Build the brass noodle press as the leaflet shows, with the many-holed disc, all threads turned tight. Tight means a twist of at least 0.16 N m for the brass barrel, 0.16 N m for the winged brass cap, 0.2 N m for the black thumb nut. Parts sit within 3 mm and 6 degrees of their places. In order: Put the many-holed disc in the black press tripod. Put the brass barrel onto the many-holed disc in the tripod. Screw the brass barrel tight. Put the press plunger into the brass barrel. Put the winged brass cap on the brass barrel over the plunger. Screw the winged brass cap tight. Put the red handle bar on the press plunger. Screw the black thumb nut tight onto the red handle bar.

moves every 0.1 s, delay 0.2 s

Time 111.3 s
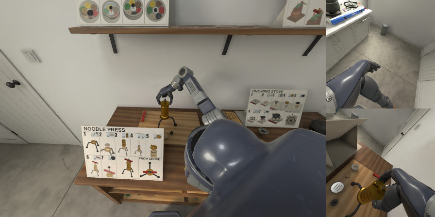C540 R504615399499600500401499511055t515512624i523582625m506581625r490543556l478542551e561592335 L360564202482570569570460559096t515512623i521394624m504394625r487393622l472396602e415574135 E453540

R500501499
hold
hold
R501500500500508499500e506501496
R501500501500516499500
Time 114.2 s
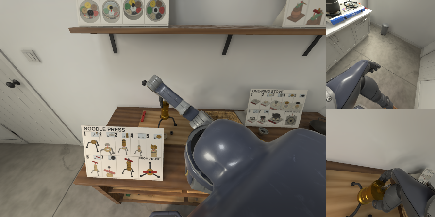C540 R504616398501600502559498581055t515512624i524582625m507581625r490543556l478542551e548598337 L360564202482570569570460559096t515512623i521394624m504394625r487393622l472396602e415574135 E453540

R500501499t503523496i499488499m500489498
Rt500508500i499496500m500496500
R500501500499499500500t499499500i500501500m500501500
R500501500499494500500t499498500i500502500m500502500e506498499
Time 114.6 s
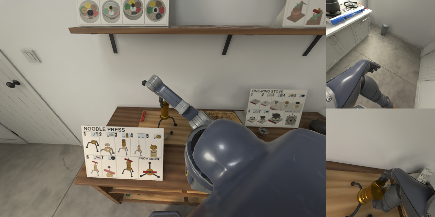C540 R504616398501600501559498580055t516512624i524582625m507581625r490543556l478542551e547598338 L360564202482570569570460559096t515512623i521394624m504394625r487393622l472396602e415574135 E453540

R500501499500487501500t500497500i500503500m500503500
R501500499500472501500t500496500i500504500m500504500
R502499499499458500500t500496500m500504500r500500503l500498504e532506482
R502499499499452500500t500499500i500501500m500502500r500499504l500499503
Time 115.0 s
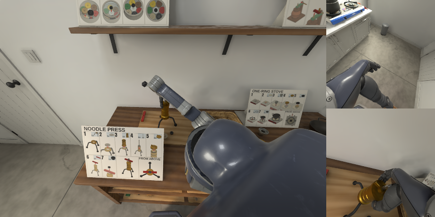C540 R504616398501600501546499589061t515509625i524585625m507585625r490543556l478542551e550598337 L360565202482570569570460559096t515512623i521394624m504394625r487393622l472396602e415574135 E453540

R502499499500451501500i500499500m500499500r500498507l501498506
R501499500500450501500r500499504e524501485
R501499500500450501500t500501500r500501503l500500503
R502499500500451501500t500501500r500500502l500500502
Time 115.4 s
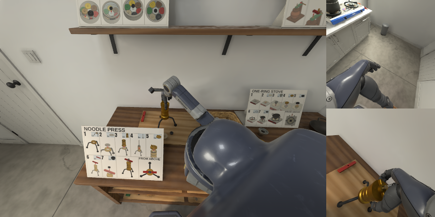C540 R504617398501600500477500597065t515507625i524586625m507587625r490541562l478540555e562601329 L360565202482570569570460559096t515512623i521394624m504394625r487393622l472396602e415574135 E453540

R502499500500451501500r500500502l500500502
R501499500500451501500
R500499500500451501500r500500501
R501499500500450501500r500499501l501500501
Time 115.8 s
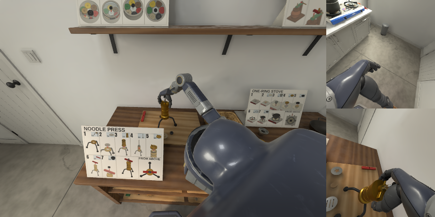C540 R504616398501600500417501555064t515507625i524586625m507586625r490541564l478540558e566598328 L360564202482570569570460559096t515512623i521394624m504394625r487393622l472396602e415574135 E453540

R501499500500452501500e476471526
R500498499500460501500r500499501
R500498499500470500500
R501499499501484500500
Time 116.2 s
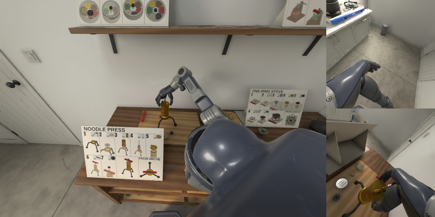C540 R504616398499600499401499487064t515508625i524586625m507586625r490540566l479539559e559589337 L360565202482570569570460559096t515512623i521394624m504394625r487393622l472396602e415574135 E453540

R501499499501495500500
hold
R501500499
hold
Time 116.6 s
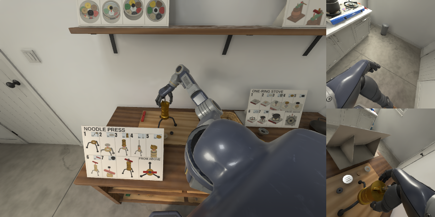C540 R504616398499600500406499466064t515508625i524586625m507586625r490540566l479539560e553583342 L361565202482570569570460559096t515512623i521394624m504394625r487393622l472396602e415574135 E453540

hold
hold
R501498500t500508500i500492500m500492500
R501498500500500499500t500503500i500498500m500499500
Rt501512499i500494500m500494499r500500498l500500498
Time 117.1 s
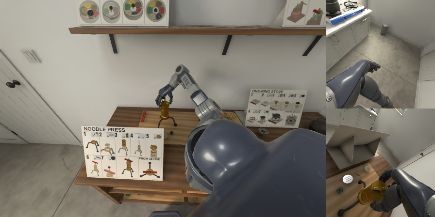C540 R504616398499600500406499466063t515508625i524586625m507586625r490540566l479539560e553584342 L360565202482570569570460559096t515512623i521394624m504394625r487393622l472396602e415574135 E453540

R501499499500502500500t501522497i499491499m499491498r500500497
R501499499500510500500t502529495i499486499m499486497l500500497
R500499499500520500500t502527495r500500497
R500499499501532500500t502529494i499484498m500484497r500500497l501501498e524519483
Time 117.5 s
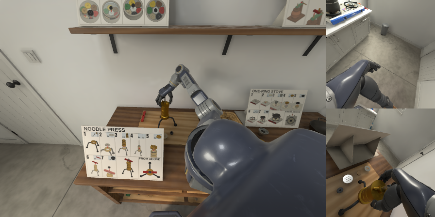C540 R504616398500600499405500467056t515512624i524583625m506583625r490540564l479540558e553583342 L360565202482570569570460559096t515512623i521394624m504394625r487393622l472396602e415574135 E453540

R501499499501542500500l501501498
R501499499500546500500i498484498m500485497r500500497l501501498
R500499499500547500500t502529494l500500498
R500499499500546500500e514513483
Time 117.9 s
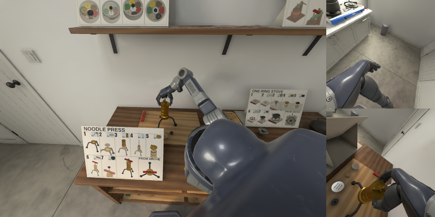C540 R504616398500600500402500521054t515513624i525582625m506582625r490540561l479540555e562591335 L360565202482570569570460559096t515512623i521394624m504394625r487393622l472396602e415574135 E453540

R500499499500546500500t502530494r500501497l500500498
R500499499500547500500
R500499499500547500500
R500499500500547500500r500501499l500501499e488498510
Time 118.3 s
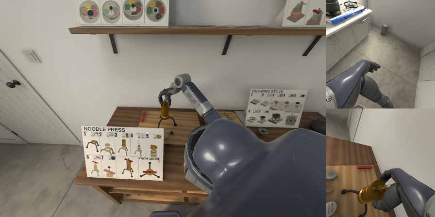C540 R504616398501600500439500579054t515512625i524581625m506581625r490540558l479541553e568598327 L360565202482570569570460559096t515512623i521394624m504394625r487393622l472396602e415574135 E453540

R500499500500547500500
R501499500500547499500
R501499500500545499500t503530494r499502499
R501499500500538499500e472492518
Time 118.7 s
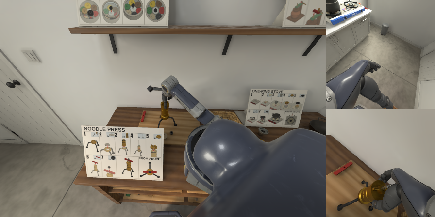C540 R504616398500600500505500600054t514512624i524581625m506581625r490541557l478541552e563599330 L360565202482570569570460559096t515512623i521394624m504394625r487393622l472396602e415574135 E453540

R501499500500529499500
R501499499500516499500
hold
R501498500499501500500
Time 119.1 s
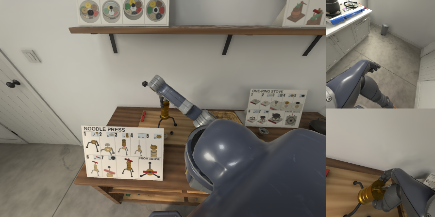C540 R504616398501600501553499585054t514512624i524581625m506581625r490543556l478542551e552596337 L360564202482570569570460559096t515512623i521394624m504394625r487393622l472396602e415574135 E453540

hold
hold
Rt503523497i499488499m500489498
R501499499500499500500t501508500i499496500m500496500
R501499499500494500500t500499500i500501500m500501500
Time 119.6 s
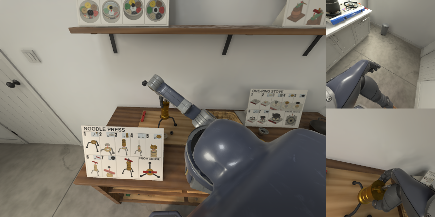C540 R504616398501600500554500584054t514512624i524581625m506581625r490543556l478542551e550596338 L360564202482570569570460559096t515512623i521394624m504394625r487393622l472396602e415574135 E453540

R501499499500487500500t500498500i500502500m500502500
R501499499500472500500t499498500i500503500m500504500e522502489
R501500499500458500500t500497500i500504500m500504500
R501500499499452500500i500503500m500503500
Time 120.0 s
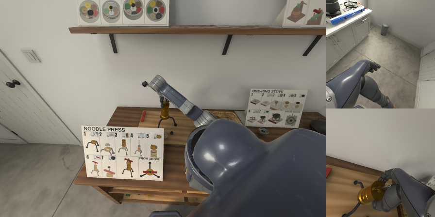C540 R504616398501600500541500591059t515509625i524583626m506584625r490543556l478542551e553597336 L361564202482570569570460559096t515512623i521394624m504394625r487393622l472396602e415574135 E453540

R501500499499451501500t500497500i500501500m500500499r500499502l500499501e526503482
R501500500500450501500t500499500m500499500r500498504l500500503
R501500500500450501500t500501500r500499503l501498505
R501499499500451501500r500499506l500499503
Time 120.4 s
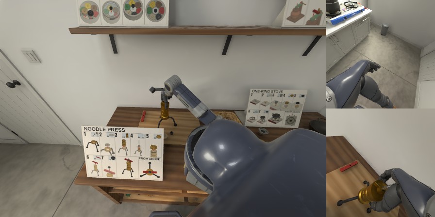C540 R504616398501600499480501598065t515507625i524586626m506586625r490543556l478541552e564599329 L360565202482570569570460559096t515512623i521394624m504394625r487393622l472396602e415574135 E453540

R501499499500451501500l501498504
R501499499499450501500r500499505
R500499500499450501500l501499503
R500500500500451501500r500500502e479475525
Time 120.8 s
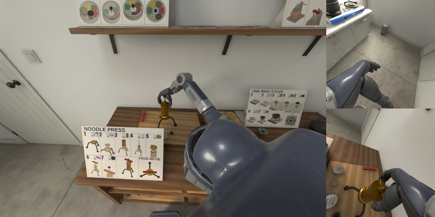C540 R504616398501600500414501550064t515507625i524586626m506586625r490541563l478539557e567597329 L360565202482570569570460559096t515512623i521394624m504394625r487393622l472396602e415574135 E453540

R501500499500452501500
R501498499500460500500
R500498499501470500500
R501499499501484500500
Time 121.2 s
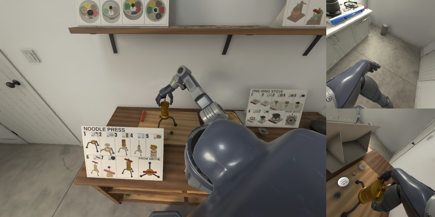C540 R504616398500600499402500480063t515507625i524586626m506586625r490540566l479539559e558586339 L360564202482570569570460559096t515512623i521394624m504394625r487393622l472396602e415574135 E453540

R501500499500495500500
hold
hold
R501499499
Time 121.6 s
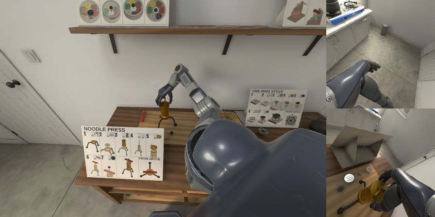C540 R504616398500600500408500460063t515507625i524586626m506586625r490540566l479539559e551581343 L361564202482570569570460559096t515512623i521394624m504394625r487393622l472396602e415574135 E453540

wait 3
R501500499t500507500i500493500m500492500
Rt500510500i500489500m500490500
Rt500510500m500495500
R500500500500502500500t501504499i499499499m500498499
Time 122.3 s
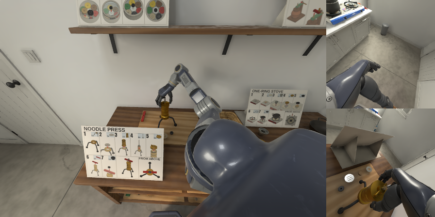C540 R504616398500600500408500461061t515509625i524585626m506584626r490540566l479539559e551581343 L360564202482570569570460559096t515512623i521394624m504394625r487393622l472396602e415574135 E453540

R501500500500510500500t501516498i499495499m500493498r500500498l500501498
R501500499501520500500t502527495i498489498m500488496r500500497l501500497
R501500499501532500500t502529495i499486499m500486497e527520482
R501499499500542500500t502530494i498484498m500484496r500500497l501501497
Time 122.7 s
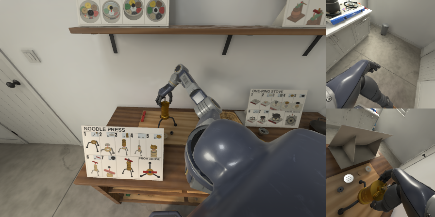C540 R504616398500600500406500467056t515511624i524582625m506582625r490540565l479539559e553582342 L360565202482570569570460559096t515512623i521394624m504394625r487393622l472396602e415574135 E453540

R501499499500546500500r500500497l501501497
R500499499500546500500i498484498e521519478
R500499499501546500500r500501497l500500498
R500499499501547500500
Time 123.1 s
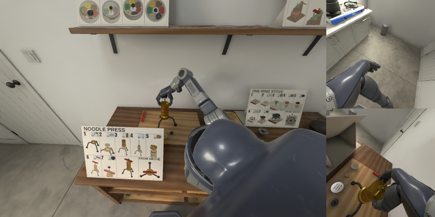C540 R504616398501600500403501524054t515512624i524581625m506581625r490540561l479540555e564592333 L360565202482570569570460559096t515512623i521394624m504394625r487393622l472396602e415574135 E453540

R500499499500547501500r500501497l500500498
R500499499500547501500e497502500
R500499499500547500500
R500500499500547500500r500501499l500501499
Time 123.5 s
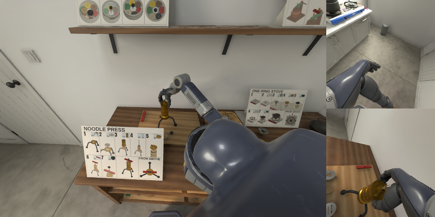C540 R504616398501600500441500581054t514512624i524581625m506581625r490541558l479540553e568598327 L360564202482570569570460559096t515512623i521394624m504394625r487393622l472396602e415574135 E453540

R500499500500547500500e476494519
R500499500500545499500
R500499500500538499500
R500499499500529499500
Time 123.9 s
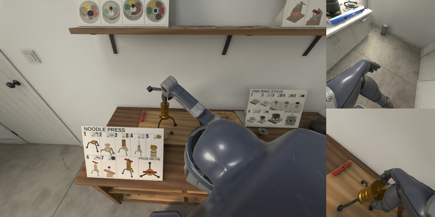C540 R504617398500600500499500600054t514512624i524581625m506581625r490542557l479540551e562597332 L360565202482570569570460559096t515512623i521394624m504394625r487393622l472396602e415574135 E453540

R501499499500516499500
Rt505530494r499501499l500501500
hold
hold
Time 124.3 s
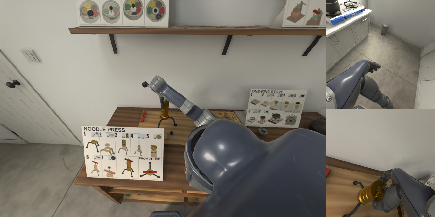C540 R504616398501600501549499587054t513512624i524581625m506581625r490542557l478541551e553596337 L360565202482570569570460559096t515512623i521394624m504394625r487393622l472396602e415574135 E453540

Rt503523497i498489499m500488498
R500499499500499500500t500508500i499496500m500496500
R500499499500495500500t499499500i500501500m500501500e505497500
R500499499500487500500t500498500i500502500m500502500
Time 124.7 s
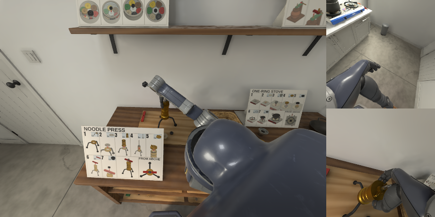C540 R504616398501600500549499587055t514511624i524581625m506581625r489543556l478542551e552596337 L360565202482570569570460559096t515512623i521394624m504394625r487393622l472396602e415574135 E453540

R500500499500472500500t500497500i500503500m500503500
R501500499499459500500t500496500i500504500m500504500
R502500499499453500500i500502500e529504481
R501499499500451501500m500501500r500499502l500499501
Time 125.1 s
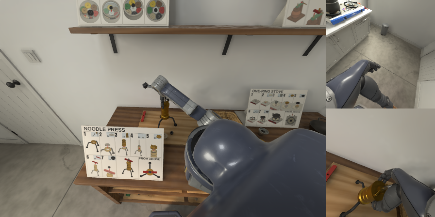C540 R504616398501600500528500596060t514509624i524583626m506584626r489543556l478542551e558596335 L360565202482570569570460559096t515512623i521394624m504394625r487393622l472396602e415574135 E453540

R501499500500451501500t501500500r501497503l501497503
R501499500500452501500t501501500m501499500r501498506l500499503e512497493
R501499500500452501500t501502500r500500504l501499506
R502499500500451501500r500500503
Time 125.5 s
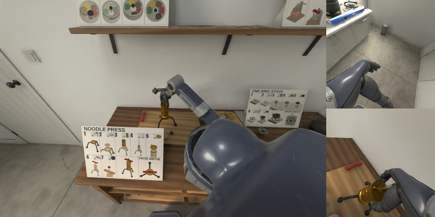C540 R503616398502600500458501591065t514506624i524586626m506586626r490542558l478540552e567597328 L360564202482570569570460559096t515512623i521394624m504394625r487393622l472396602e415574135 E453540

R501500499499451501500r500500502
R501499499500451501500r500500502l500500502
R501499500500451501500r500500502
R500499500500453500500r500500502e471471526
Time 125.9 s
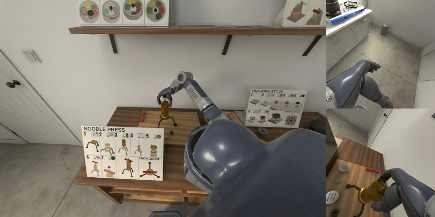C540 R504616398501600500408501539063t515507624i524586626m507585626r490541562l479539558e566593331 L360565202482570569570460559096t515512623i521394624m504394625r487393622l472396602e415574135 E453540

R500499499500461500500r500500502
R501499499500471500500
R501499499500484500500r500499501
R501499499
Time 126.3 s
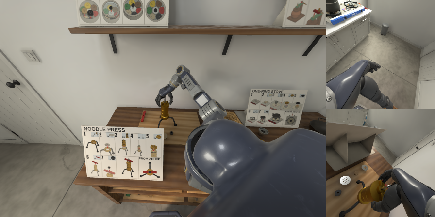C540 R504616398500600500402500478063t515508624i524586626m507585626r490541565l478539559e555583341 L360565202482570569570460559096t515512623i521394624m504394625r487393622l472396602e415574135 E453540

hold
hold
hold
hold
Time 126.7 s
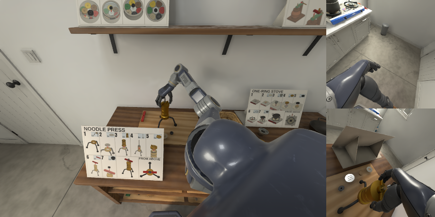C540 R504616398500600500409500459063t515508624i524586626m507585626r490540566l478539559e551580343 L361565202482570569570460559096t515512623i521394624m504394625r487393622l472396602e416574135 E453540

hold
Rt500508500i500492500m500495500
R501499499501500501500t500511500i500490500
Ri500496500m500495500
R501499499500502500500t500504500
R501500499500510500500t501515498i499493499m500493498r500501498l501500499
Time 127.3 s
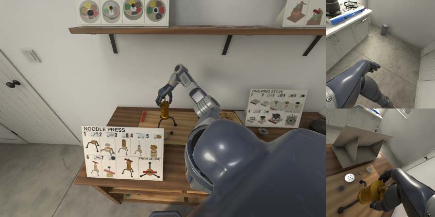C540 R504616398500600500409500459057t515510625i524582626m507583626r490540566l478539559e551580343 L360565202482570569570460559096t515512623i521394624m504394625r487393622l472396602e415574135 E453540

R501500499500520500500t502525496i498486498m499487497r500500497l501500497
R501499499500532500500t503530494i498485498m499486496e527519482
R501499499500542500500t503530494i498484498m499485497r500500497
R501499499501546500500r500500497l500500498
